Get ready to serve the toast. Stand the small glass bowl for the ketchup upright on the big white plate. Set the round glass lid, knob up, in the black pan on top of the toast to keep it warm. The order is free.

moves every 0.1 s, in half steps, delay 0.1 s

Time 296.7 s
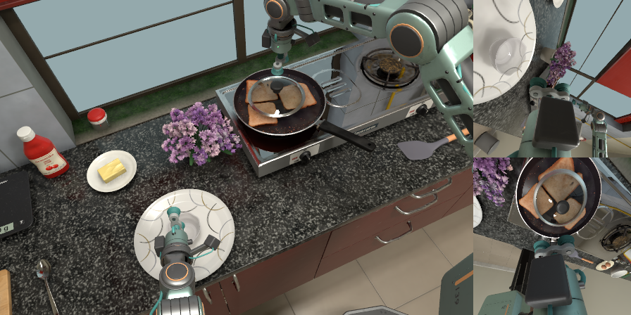C555 R516665434500600503537497593040e568593372 L448699340482536592492407535040e483648224

hold
hold
hold
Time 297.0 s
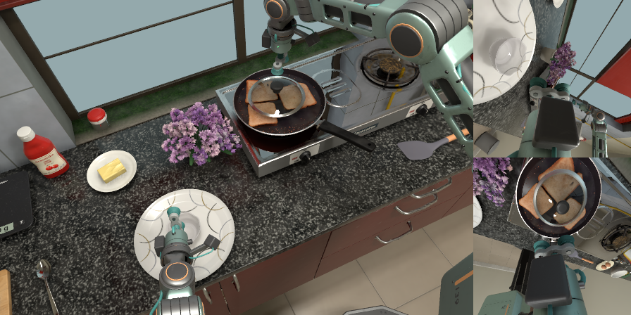C555 R516665434500600503537497593040e568593372 L448699340482536592492407535040e483648224

done
